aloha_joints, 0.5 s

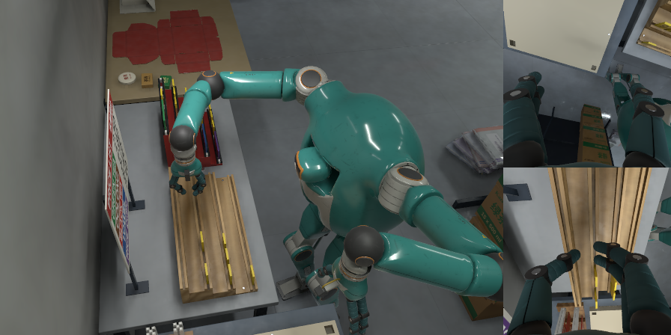R joints 83 50 -57 94 -94 100 74, 492 -154 975, -1 -1 -100, -97 25 1, 19, tips 0 -19 145, 12 17 147, -12 17 147. L joints 117 108 -81 113 -64 105 -57, 332 407 1155, 0 0 -100, 0 -100 0, 126, tips 0 75 145, 12 -74 147, -12 -74 147. Torso joints 475. Base. Camera 717 689 2083, -30 -58 -76, -90 42 4
[2.040, 1.880, -1.422, 1.969, -1.123, 1.828, -1.001, 1.00, 0.000, 0.075, 0.145, 0.012, -0.074, 0.147, -0.012, -0.074, 0.147, 1.454, 0.878, -0.994, 1.637, -1.637, 1.750, 1.288, 0.15, 0.000, -0.019, 0.145, 0.012, 0.017, 0.147, -0.012, 0.017, 0.147, 0.475, 0.000, 0.000, 0.000]

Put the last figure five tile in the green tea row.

[2.040, 1.880, -1.421, 1.970, -1.122, 1.828, -1.001, 1.00, 0.000, 0.075, 0.145, 0.012, -0.074, 0.147, -0.012, -0.074, 0.147, 1.516, 0.577, -1.081, 1.425, -1.726, 1.691, 1.372, 0.15, 0.000, -0.019, 0.145, 0.012, 0.017, 0.146, -0.012, 0.017, 0.147, 0.475, 0.000, 0.000, 0.000]
